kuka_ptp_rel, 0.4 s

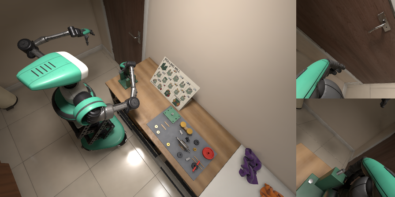R joints 67 14 -62 83 79 -74 -36, 471 94 107, 5 0 -100, -6 100 0, 10, tips 16 34 124, 21 60 126, 4 59 126, -12 88 124, -27 91 107. L joints 77 116 -62 131 66 -63 54, 384 485 258, 18 11 -98, -85 -48 -21, 96, tips 15 12 123, 21 -106 124, 4 -106 125, -13 -107 122, -28 -104 102. Torso joints 307. Base. Camera 42 -647 1187, 35 31 -88, 76 -64 7

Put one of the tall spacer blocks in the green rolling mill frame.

R: PTP_REL {A1 -0.68, A2 -0.08, A3 -0.35, A4 -0.36, A5 -0.41, A6 0.68, A7 -0.49}
R: GRIP(0.0)
R: SET_ring({ring_x -1.0, ring_y 9.0, ring_z -2.0})
